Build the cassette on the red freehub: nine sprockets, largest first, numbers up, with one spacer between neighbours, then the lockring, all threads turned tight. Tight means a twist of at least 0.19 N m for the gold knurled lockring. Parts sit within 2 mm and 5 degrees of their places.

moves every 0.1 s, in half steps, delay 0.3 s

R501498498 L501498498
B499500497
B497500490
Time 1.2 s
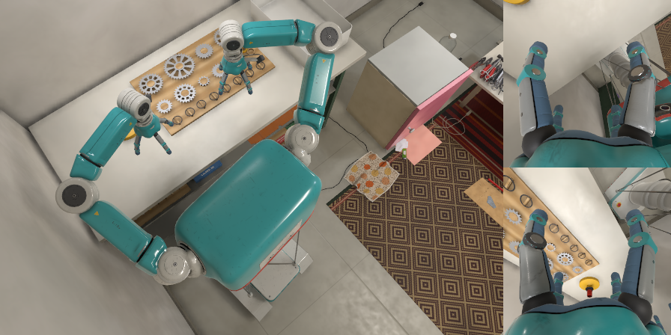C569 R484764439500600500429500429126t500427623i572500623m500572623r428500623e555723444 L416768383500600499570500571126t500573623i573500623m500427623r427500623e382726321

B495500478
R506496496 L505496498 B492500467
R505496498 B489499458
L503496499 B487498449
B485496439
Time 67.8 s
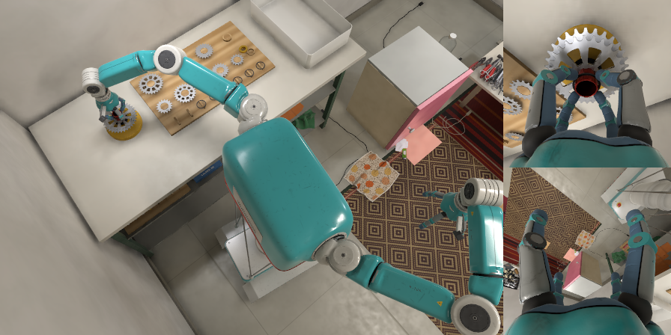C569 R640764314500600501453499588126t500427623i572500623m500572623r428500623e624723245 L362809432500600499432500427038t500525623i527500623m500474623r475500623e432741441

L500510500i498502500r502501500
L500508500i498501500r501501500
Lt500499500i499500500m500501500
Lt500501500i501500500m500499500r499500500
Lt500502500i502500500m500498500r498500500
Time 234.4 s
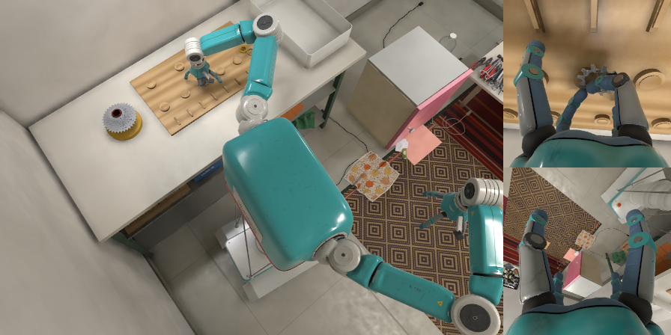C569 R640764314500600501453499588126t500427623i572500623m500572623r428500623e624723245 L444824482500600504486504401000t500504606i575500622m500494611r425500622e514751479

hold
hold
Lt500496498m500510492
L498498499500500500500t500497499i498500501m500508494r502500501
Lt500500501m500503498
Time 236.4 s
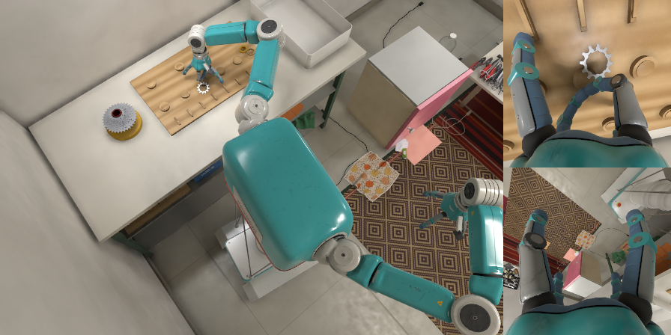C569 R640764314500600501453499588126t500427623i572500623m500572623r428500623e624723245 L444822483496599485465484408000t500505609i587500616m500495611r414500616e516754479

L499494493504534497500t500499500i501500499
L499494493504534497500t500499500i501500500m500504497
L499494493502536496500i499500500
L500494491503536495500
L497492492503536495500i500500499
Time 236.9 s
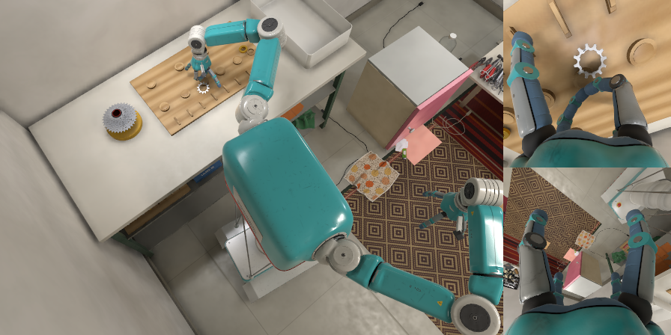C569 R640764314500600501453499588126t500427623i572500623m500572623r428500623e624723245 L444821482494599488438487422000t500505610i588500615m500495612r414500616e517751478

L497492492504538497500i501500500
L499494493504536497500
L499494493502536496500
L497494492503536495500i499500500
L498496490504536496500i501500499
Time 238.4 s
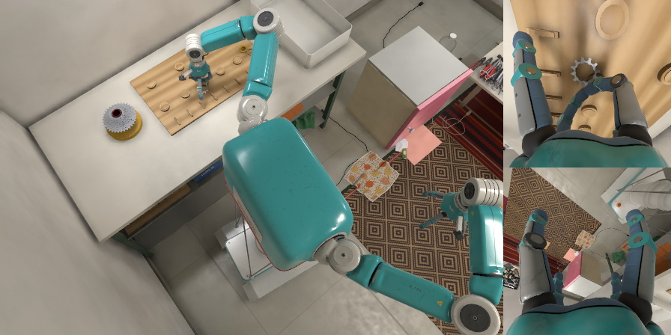C569 R640764314500600501453499588126t500427623i572500623m500572623r428500623e624723245 L444819476499600499400499503000t500505609i587500616m500495611r414500616e513742478

L498498499500502500500
L498498499
hold
Lt500502502i501500500m500501499
Lt500512509i503500498m500489508r497500498
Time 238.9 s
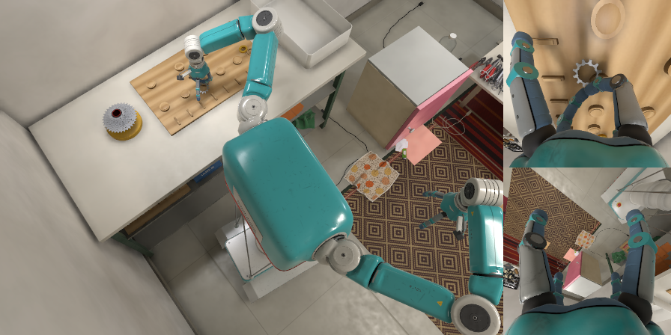C569 R640764314500600501453499588126t500427623i572500623m500572623r428500623e624723245 L444819475500600500401500512000t500505609i586500616m500495611r414500616e513742478

Lt500535517i506500496m500465516r494500495
Lt500555514i508500494m500441513r491500493
Lt500547506m500449505r492500494
Lt500532498i505500496m500462496
Lt500517496
hold
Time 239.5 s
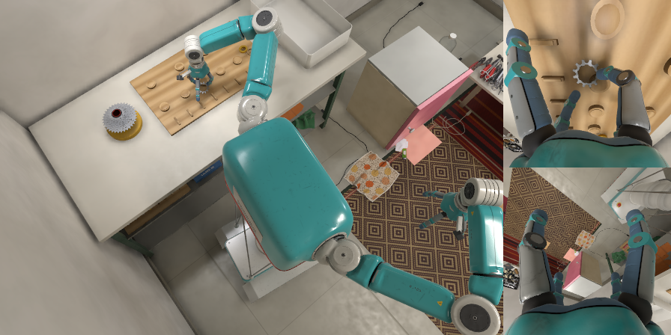C569 R640764314500600501453499588126t500427623i572500623m500572623r428500623e624723245 L444819475499600500401500512081t500548628i593500611m500454629r407500611e513742478

Lt500506498
Lt500492500m500506500
L498502499t500487500m500512500
L498504499t500488499
L500506500t500492499m500509499
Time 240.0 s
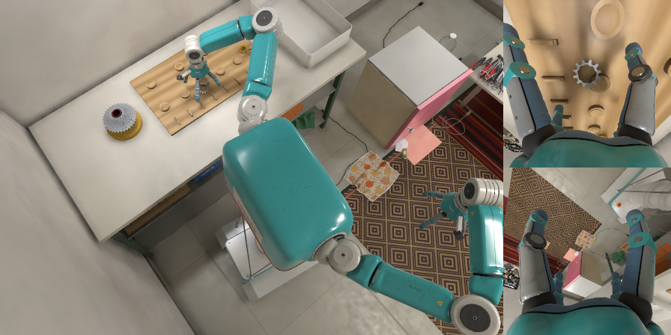C569 R640764314500600501453499588126t500427623i572500623m500572623r428500623e624723245 L444819475499600500401500512126t500572623i596500608m500428623r404500608e513742478

L500504500t500494499m500510499
Lt500495500m500510499
L498500499t500495500m500511500
Lt500494500m500512500
Lt500493500m500512500
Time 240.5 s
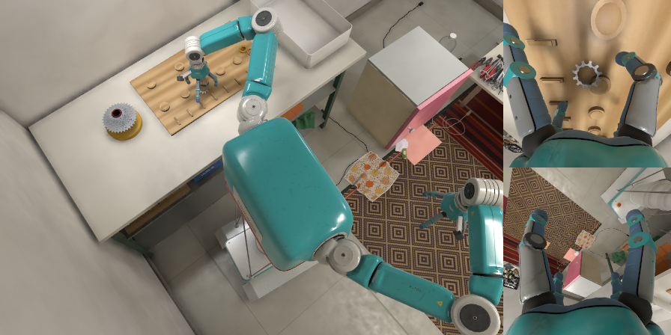C569 R640764314500600501453499588126t500427623i572500623m500572623r428500623e624723245 L444820475499600500401499512097t500556623i596500608m500445623r404500608e512742478

Lt500492500m500505500
Lt500492500m500505500
Lt500493500
Lt500499500m500505500
Lt500491498i498500502m500517496r502500502
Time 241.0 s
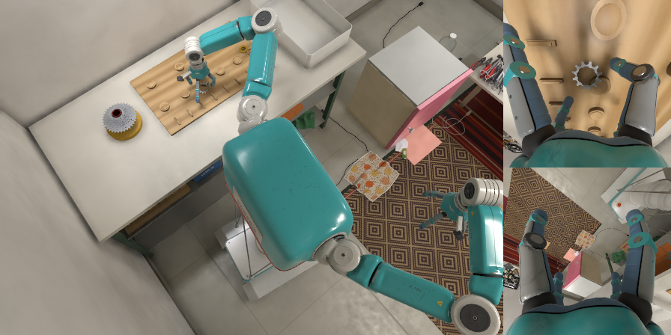C569 R640764314500600501453499588126t500427623i572500623m500572623r428500623e624723245 L443820475499600500401499512074t500546623i596500608m500459623r404500608e512742478

Lt500497500i499500500m500505500r501500500
Lt500488498i498500502m500512497r502500502
Lt500501501i501500499m500492502r499500499
Li503500497r497500497
Li503500498r497500497
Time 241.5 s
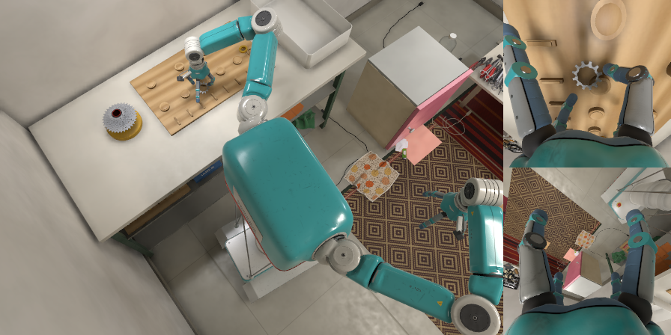C569 R640764314500600501453499588126t500427623i572500623m500572623r428500623e624723245 L443820475499600500401500512054t500537622i595500610m500470622r405500610e512742478

hold
Lm500498500r498500498
hold
hold
hold
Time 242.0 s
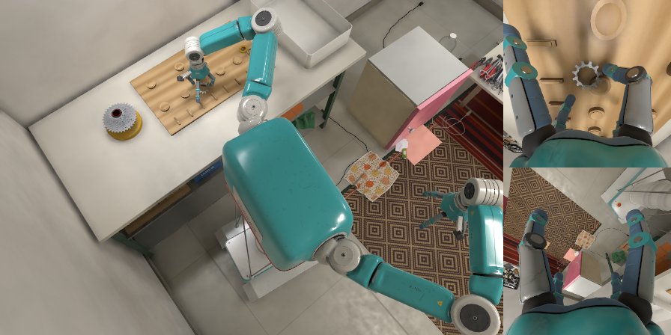C569 R640764314500600501453499588126t500427623i572500623m500572623r428500623e624723245 L443820475499600500401500512062t500538623i596500608m500462623r406500611e512742478

L501506498500498500500
L499514497502496501500
L499518497
L498518499
L500516500
L500512500
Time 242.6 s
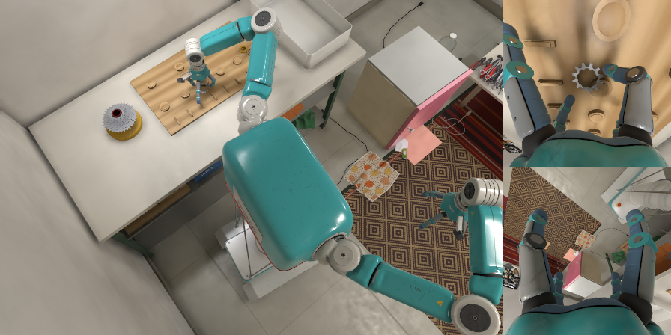C569 R640764314500600501453499588126t500427623i572500623m500572623r428500623e624723245 L444824474499600500401499510062t500538623i596500608m500462623r406500611e512743478

L498508499
L498504499
L498502499
hold
hold
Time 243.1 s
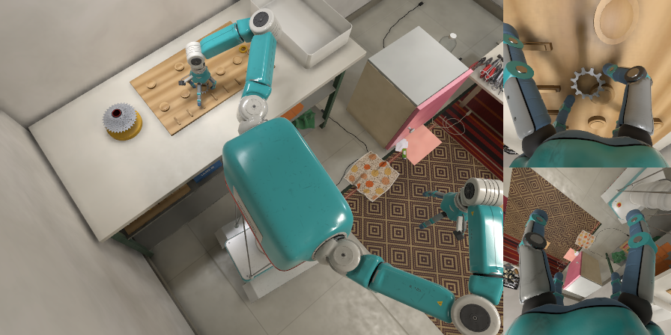C569 R640764314500600501453499588126t500427623i572500623m500572623r428500623e624723245 L444827474499600500401499510062t500538623i596500608m500462623r406500611e511744479

L500498500t500496500m500505500
Lt500495500
Lt500495500m500505500
Lt500495500m500506500
Lt500499500m500502500
Lt500496499i498500502m500506498r499500499
Lt500496499i495500504m500506498r501500500
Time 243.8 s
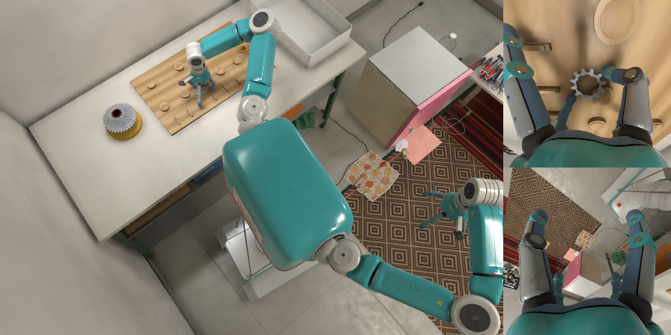C569 R640764314500600501453499588126t500427623i572500623m500572623r428500623e624723245 L444827474499600500401499510053t500533623i596500608m500467623r406500611e510744479

Lr501500501
Li495500504r501500501
Li495500504
hold
Li496500503
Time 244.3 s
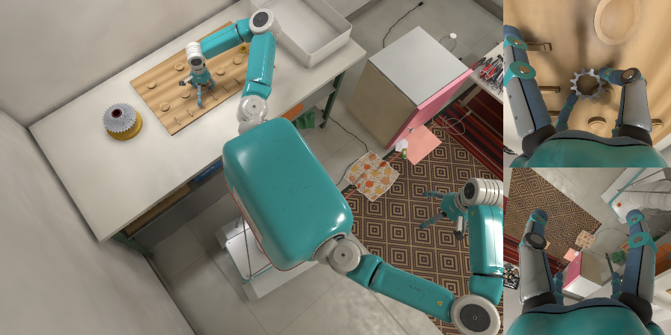C569 R640764314500600501453499588126t500427623i572500623m500572623r428500623e624723245 L444827474499600500401499510047t500530623i592500612m500470623r409500613e511744479

hold
hold
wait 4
L498496499
L498492499
L500488500
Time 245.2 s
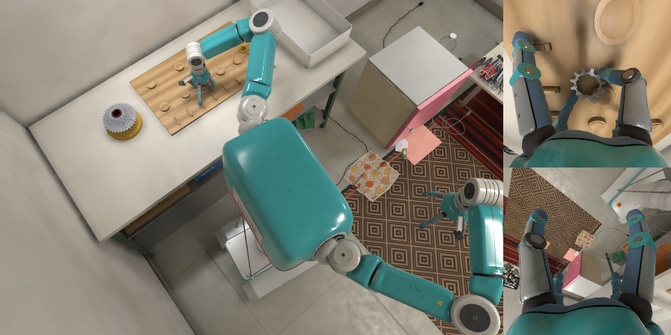C569 R640764314500600501453499588126t500427623i572500623m500572623r428500623e624723245 L444827474499600500401499510047t500530623i587500616m500470623r409500613e511744479

L499488502t500498500m500503500r501500500
L499486506497500501500t500498500m500502500
L500488513495500502500t500501501i509500493m500497502r495500495
L501492516m500497501
L500496509497500501500i508500493m500497501r495500496
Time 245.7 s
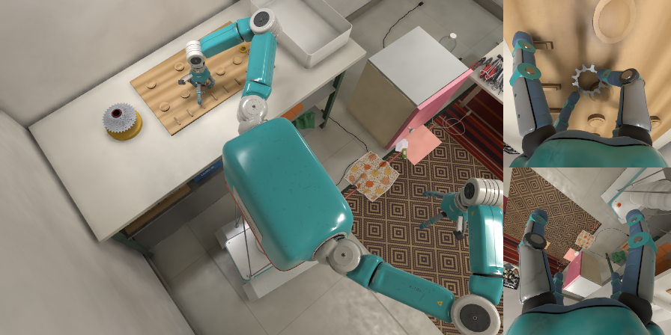C569 R640764314500600501453499588126t500427623i572500623m500572623r428500623e624723245 L443825475499600500401499510039t500527622i587500616m500475622r410500614e512744478

hold
hold
Lr499500500
hold
hold
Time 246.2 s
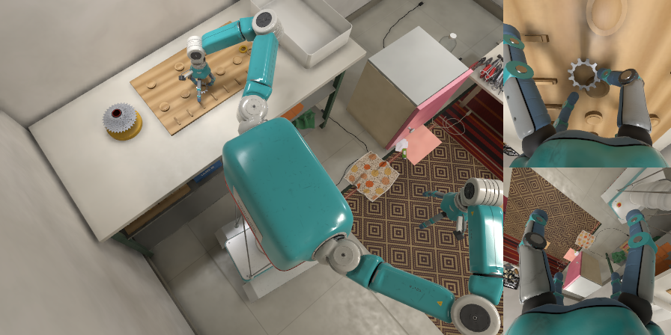C569 R640764314500600501453499588126t500427623i572500623m500572623r428500623e624723245 L444824477498600497401498510043t500528623i596500608m500472623r404500608e513744478

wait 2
Lt500505500m500495500
L499496497t500510500m500490500
L495496488503496499500
L491500482506492496500
L492502485
L496502494
L500502500
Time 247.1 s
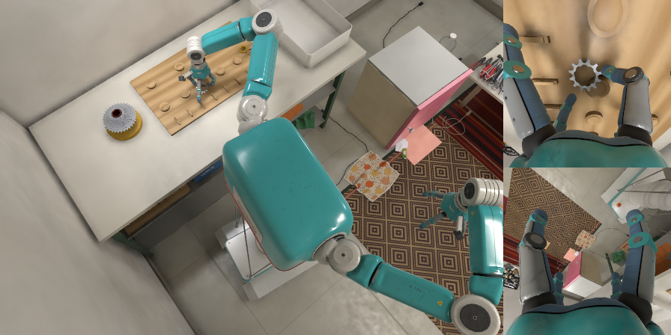C569 R640764314500600501453499588126t500427623i572500623m500572623r428500623e624723245 L443824476498600499400499508061t500537623i596500608m500463623r404500608e511743478

L499502502
L498504499
L498506499
L500508500
L500506500
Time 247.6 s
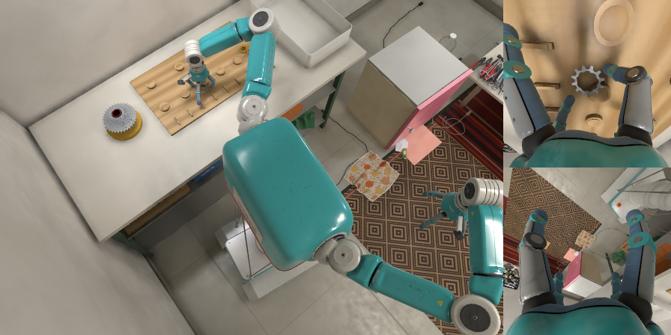C569 R640764314500600501453499588126t500427623i572500623m500572623r428500623e624723245 L443825475499600500400499507063t500538623i596500608m500462623r404500608e510744479

L500504500
L498502499
L498502499
hold
hold
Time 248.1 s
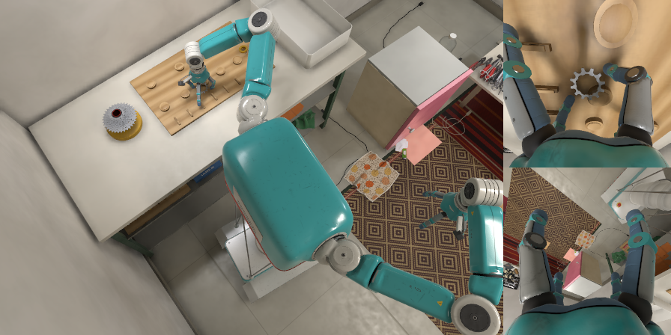C569 R640764314500600501453499588126t500427623i572500623m500572623r428500623e624723245 L443827475499600500400499507063t500538623i596500608m500462623r404500608e509744479

Lt500496500m500504500
Lt500495500m500505500
Lt500495500m500505500
Lt500495500m500505500
Lt500495500m500505500
Lt500498500m500502500
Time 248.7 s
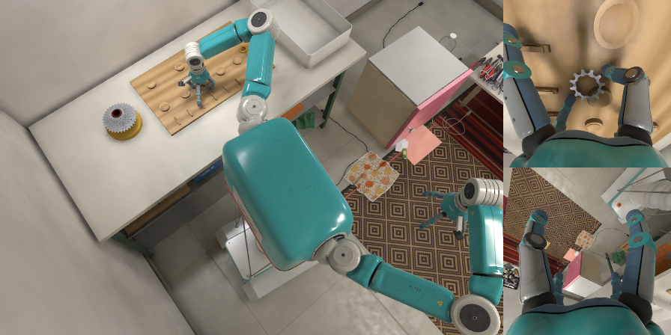C569 R640764314500600501453499588126t500427623i572500623m500572623r428500623e624723245 L442827474499600500400499507055t500534623i596500608m500465623r404500608e509744479

Lt500497499i499500501m500505499r503500502
Lt500497499i498500502r504500503
Lt500496499m500505499r505500504
Li497500503
Li496500503r503500503
Li495500504m500505499r504500503
Li495500504
Lr501500500
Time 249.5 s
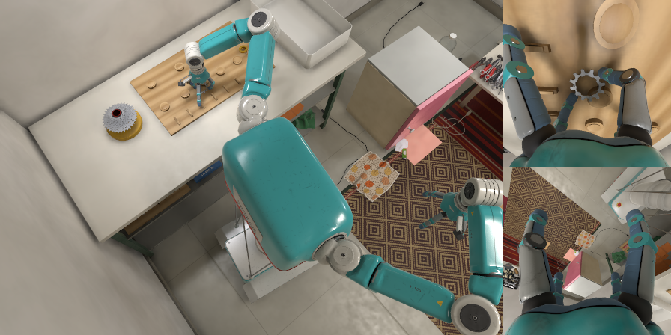C569 R640764314500600501453499588126t500427623i572500623m500572623r428500623e624723245 L442827475499600500400499507047t500530623i594500611m500469623r409500612e509744479

L500494500r501500500
L500492500
L500488500
L500486500
L500486504497500501500
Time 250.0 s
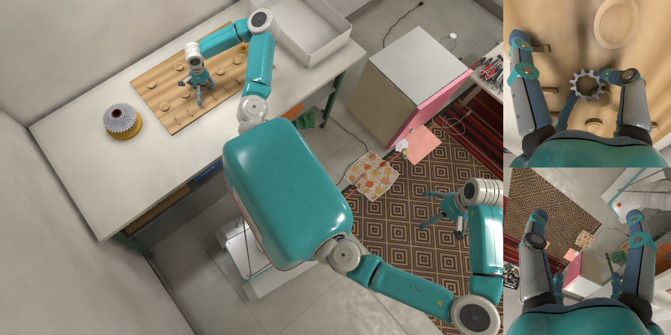C569 R640764314500600501453499588126t500427623i572500623m500572623r428500623e624723245 L443827475499600500400499507047t500530623i588500615m500469623r412500615e509744479

L501488512496500500500
L503492521496500500500
L502496528493500501500
L502500528493500501500
L504502524496500500500
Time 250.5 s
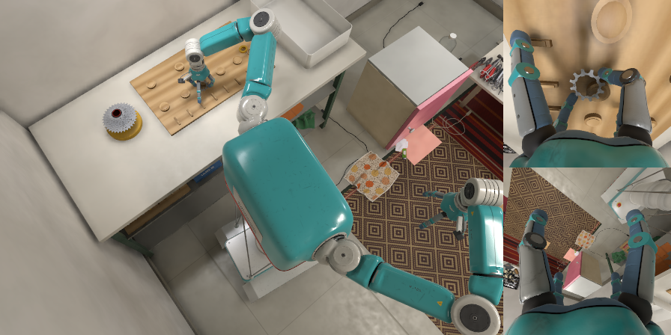C569 R640764314500600501453499588126t500427623i572500623m500572623r428500623e624723245 L443824477499600497400499507047t500530623i588500615m500469623r413500615e511744478

L504502515
L501502507
L498500504
hold
hold
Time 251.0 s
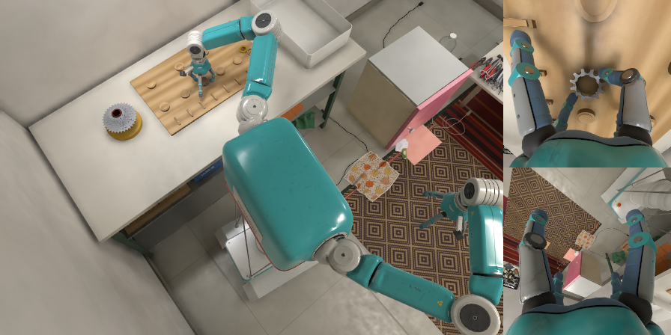C569 R640764314500600501453499588126t500427623i572500623m500572623r428500623e624723245 L444825482499600493400499507047t500530623i588500615m500469623r413500615e512746479

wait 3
L499498497
L499498497498500499500
L498498499
hold
hold
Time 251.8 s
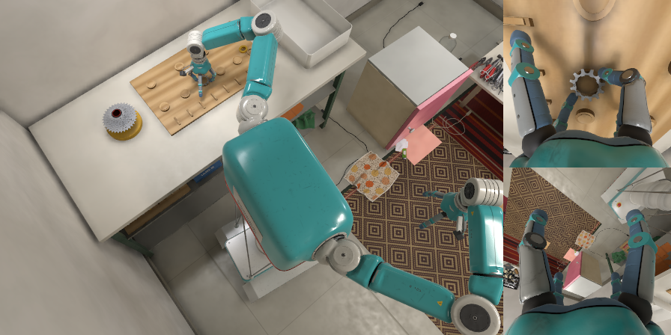C569 R640764314500600501453499588126t500427623i572500623m500572623r428500623e624723245 L444825483499600493400499507047t500530623i588500615m500469623r413500615e512746479

L500500500
L500502500
L500502500
L498502499
L498502499
Lt500498499m500504499
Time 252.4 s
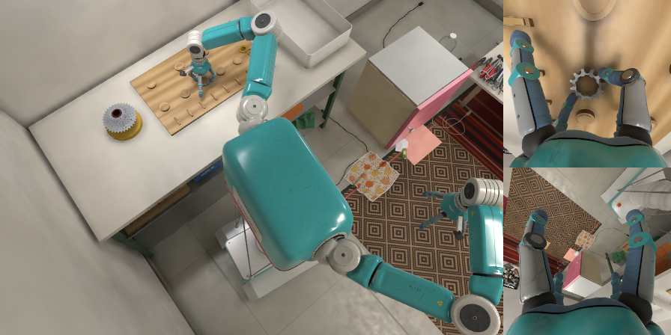C569 R640764314500600501453499588126t500427623i572500623m500572623r428500623e624723245 L444825483499600493400499507047t500530623i588500615m500469623r413500615e512746479

Lt500499500m500501500
Lt500501500m500499500
Lt500502500m500498500
Lt500503500m500496500
Lt500504500m500495500
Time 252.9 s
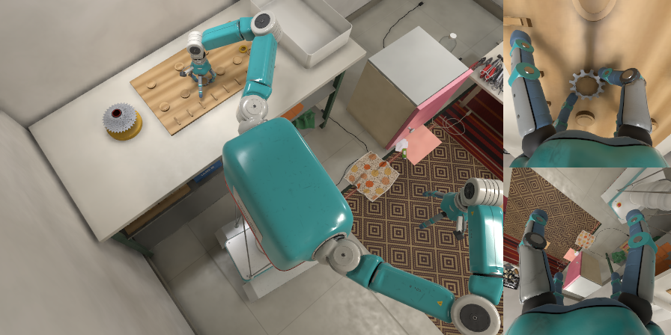C569 R640764314500600501453499588126t500427623i572500623m500572623r428500623e624723245 L444826483499600493400499507048t500530623i588500615m500469623r413500615e512747479

Lt500506500i504500497m500495500r496500497
Li506500495r494500496
Li506500495r493500495
Li505500496r495500496
Lr497500497
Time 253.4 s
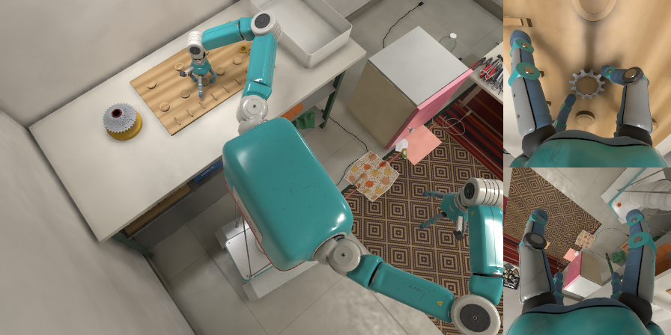C569 R640764314500600501453499588126t500427623i572500623m500572623r428500623e624723245 L444826483499600493400499507061t500537623i591500613m500463623r410500613e512747479

L500492500r498500498
L500484500
L498478499r499500500
L498476499500498500500
L498484499502492501500
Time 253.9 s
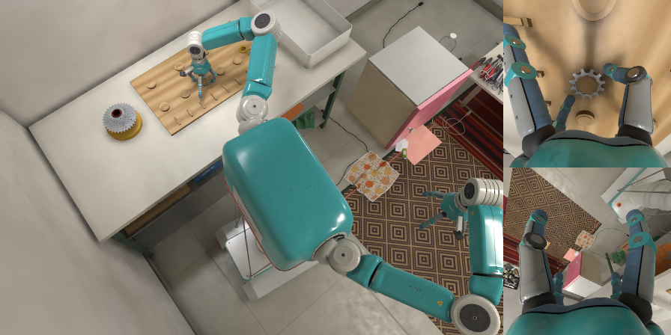C569 R640764314500600501453499588126t500427623i572500623m500572623r428500623e624723245 L444825483499600493400499507062t500538623i596500609m500462623r405500609e512746479

L498492499502484501500
L498494499500476500500
L498494499500472500500
L498496499502470501500
L501496498502468501500
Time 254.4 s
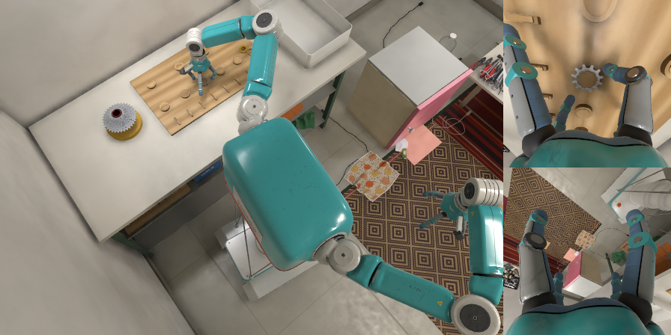C569 R640764314500600501453499588126t500427623i572500623m500572623r428500623e624723245 L444821483499600493400499495062t500538623i596500609m500462623r404500609e513745478

L501494498502466501500
L498494499504464502500
L498496499504464502500
L498496499502464501500
L500494500502462501500
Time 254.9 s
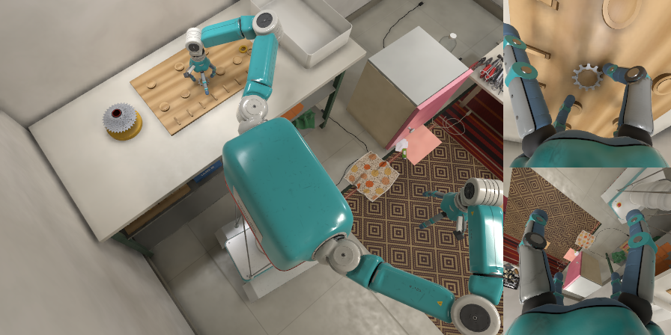C569 R640764314500600501453499588126t500427623i572500623m500572623r428500623e624723245 L444820483500600495405498468062t500538623i596500609m500462623r404500609e513745478

L500494500502464501500
L498494499502466501500
L498496499502466501500
L498496499502468501500
L501494498502472501500
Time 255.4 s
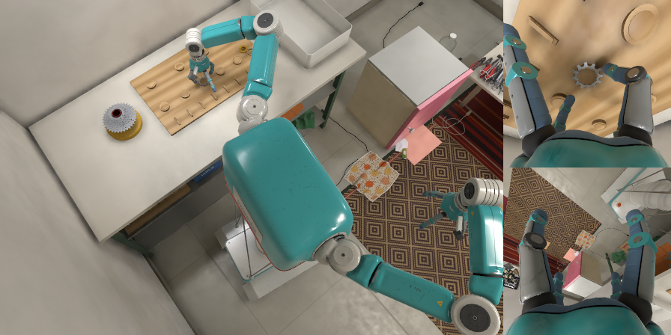C569 R640764314500600501453499588126t500427623i572500623m500572623r428500623e624723245 L444820483500600498422498437062t500538623i596500609m500462623r404500609e513745478

L501494498503476499500
L500496500503482499500
L498496499500490500500
hold
hold
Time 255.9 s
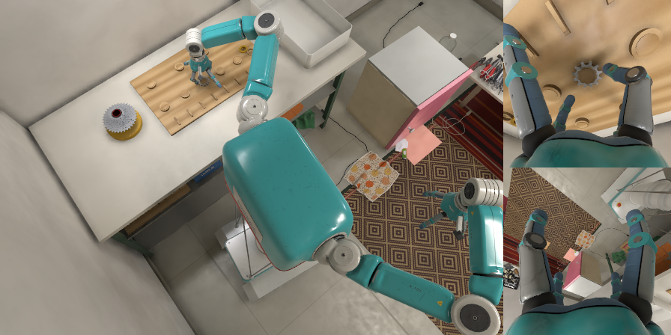C569 R640764314500600501453499588126t500427623i572500623m500572623r428500623e624723245 L444819483500600500442500419062t500538623i596500609m500462623r404500609e514745478

hold
Lt500502501i499500501m500498501r501500501
Lt500510503i494500505m500490502r506500505
Lt500521503i486500510m500477502r514500510
Lt500529499i480500512m500472499r520500512
Lt500522498i482500510m500475498r518500510
Lt500514497
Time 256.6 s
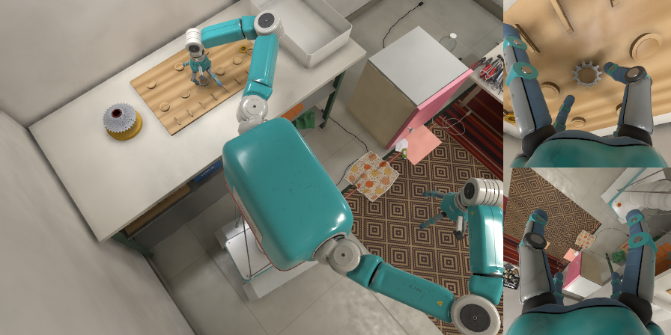C569 R640764314500600501453499588126t500427623i572500623m500572623r428500623e624723245 L444819483500600499444499417074t500544625i593500612m500457625r407500611e514745478

Lt500508498
Lt500504499m500498499
Lt500501499i499500500
L498500499t500490500i491500500m500508500r509500500
L498504499t500487500i488500500m500512500r512500500
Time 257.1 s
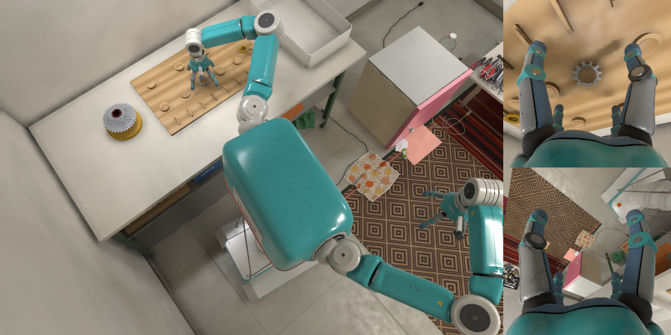C569 R640764314500600501453499588126t500427623i572500623m500572623r428500623e624723245 L444819483500600499444499417126t500573623i573500623m500428624r427500623e514745478

L499504502t500488500i489500500m500511500r511500500
L499504502t500492499i490500499m500510499r510500499
Lt500494500i490500500m500510500r511500500
Lt500495500i489500500m500511500r511500500
Lt500495500i488500500m500511500r512500500
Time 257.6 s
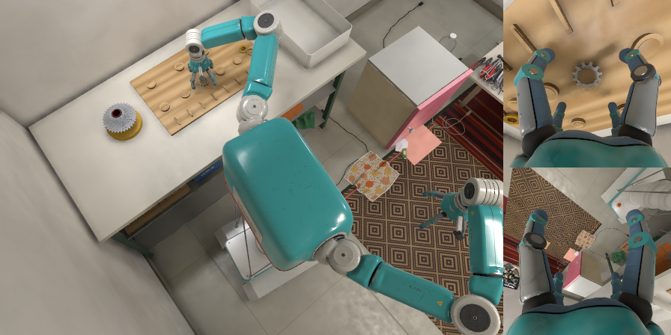C569 R640764314500600501453499588126t500427623i572500623m500572623r428500623e624723245 L444820483500600499444499417107t500560623i560500624m500440624r439500624e514746478

Lt500494500i489500500m500511500r511500500
Lt500493500i489500500m500511500r511500500
Lt500492500i495500500m500505500r505500500
Lt500491500i495500500m500505500r505500500
Lt500491500
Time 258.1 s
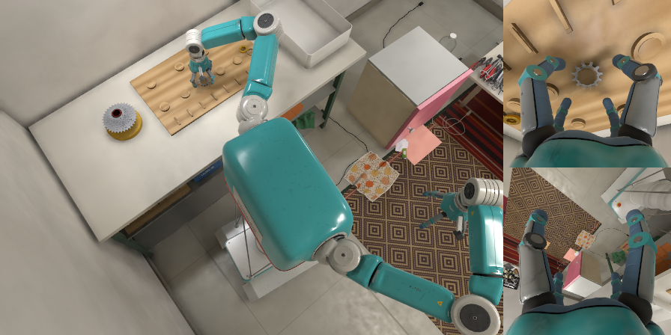C569 R640764314500600501453499588126t500427623i572500623m500572623r428500623e624723245 L444820483500600499444499417080t500550623i543500623m500457623r457500623e514746478

Lt500497500i491500499m500509499r509500499
Li499500500m500501500r501500500
Lt500498500r499500500
Li503500500
hold
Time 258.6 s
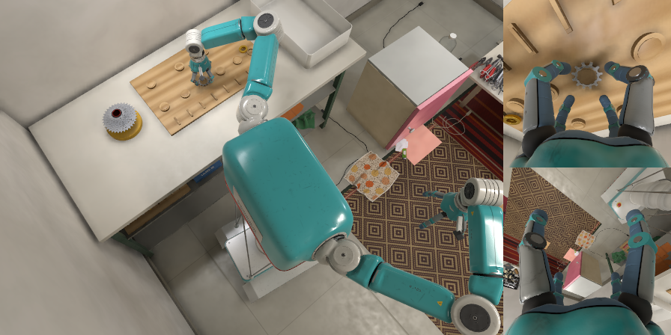C569 R640764314500600501453499588126t500427623i572500623m500572623r428500623e624723245 L444820483500600499444499417063t500541623i536500623m500464623r464500623e514746478

L499506497
L499516497
L498522499
L500522500
L500516500
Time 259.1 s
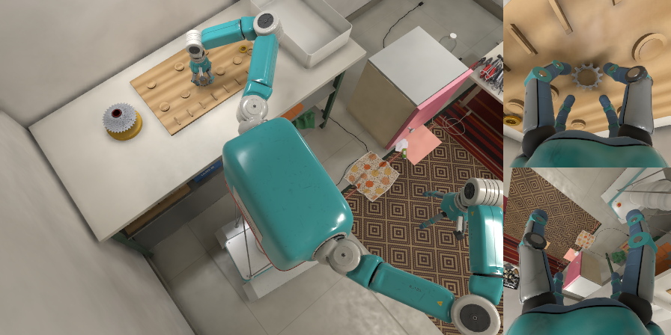C569 R640764314500600501453499588126t500427623i572500623m500572623r428500623e624723245 L444822482500600499444499417063t500539623i538500623m500462623r462500623e513746478

L498512499
hold
hold
Lt500498500i498500500m500502500r502500500
Lt500495500i495500500m500505500r505500500
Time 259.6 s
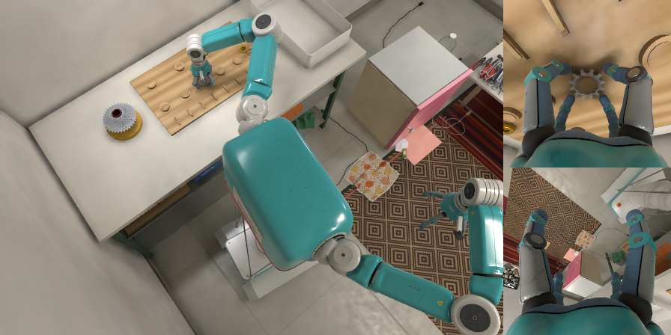C569 R640764314500600501453499588126t500427623i572500623m500572623r428500623e624723245 L444826483500600499444499417063t500539623i538500623m500462623r462500623e512748479

Lt500495500m500505500r505500500
Lt500495500i495500500m500506500r505500500
Lt500495500i495500500m500506500r505500500
Lt500497500i498500500m500502500r502500500
Lt500497499i496500499m500505499r505500499
hold
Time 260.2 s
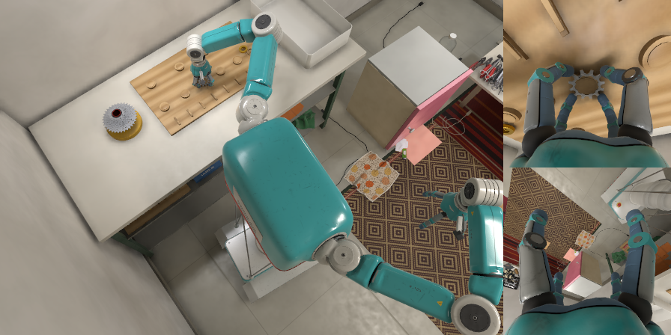C569 R640764314500600501453499588126t500427623i572500623m500572623r428500623e624723245 L444826482500600499444499417050t500532623i532500623m500468624r468500623e512748479

Lt500497499i495500499m500506498r505500499
Li496500499
Lm500505499
Lm500504499
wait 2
L498494499
L498486499
L497472496
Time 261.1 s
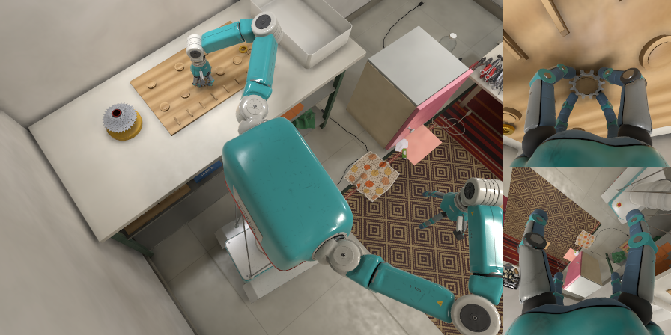C569 R640764314500600501453499588126t500427623i572500623m500572623r428500623e624723245 L444826483500600499444499417048t500530623i531500623m500470623r470500623e512748479

L490458493
L468456479
L439460461
L420472449
L413482446500502500500
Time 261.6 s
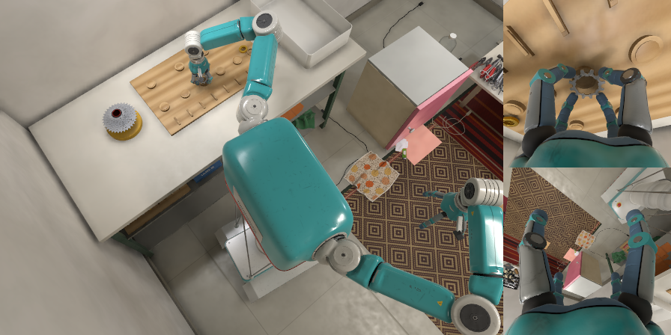C569 R640764314500600501453499588126t500427623i572500623m500572623r428500623e624723245 L441819480499600499444499417048t500530623i531500623m500470623r470500623e511745479

L415486446
L416482445500502500500
L418478446500502500500
L416474445500502500500
L417472447499502502500
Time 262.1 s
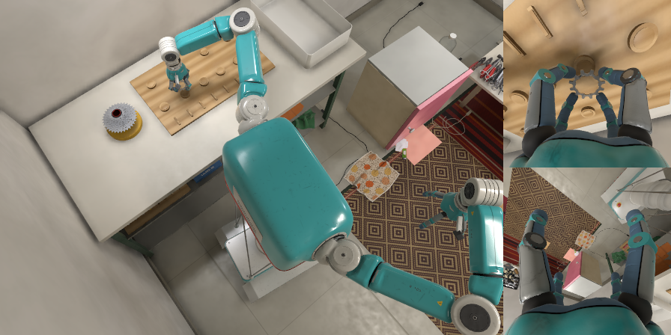C569 R640764314500600501453499588126t500427623i572500623m500572623r428500623e624723245 L418813466500600500443500418048t500530623i531500623m500470623r470500623e488743479

L417472447499504502500
L417474447
L418474446500502500500
L418476446
L415480446500502500500
